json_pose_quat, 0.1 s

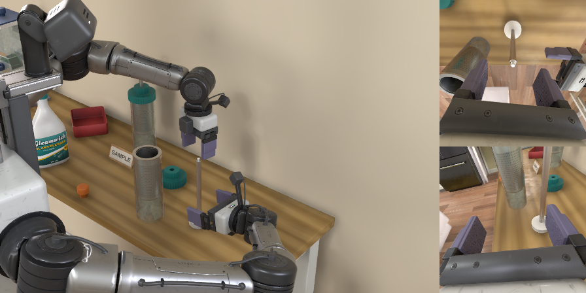R 540 -3 140, -15 98 -14, 99 15 -1, 94. L 592 98 246, 0 0 -100, 0 -100 0, 72. Base. Camera -242 -1008 1061, 55 67 -51, 78 -63 1
{"right": {"position": [0.540, -0.003, 0.140], "rotation": [0.499, -0.493, -0.571, -0.426], "gripper": 0.094}, "left": {"position": [0.592, 0.098, 0.246], "rotation": [0.000, 1.000, -0.002, 0.000], "gripper": 0.072}, "base": [0.000, 0.000, 0.000]}

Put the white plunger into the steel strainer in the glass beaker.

{"left": {"gripper": 0.069}}
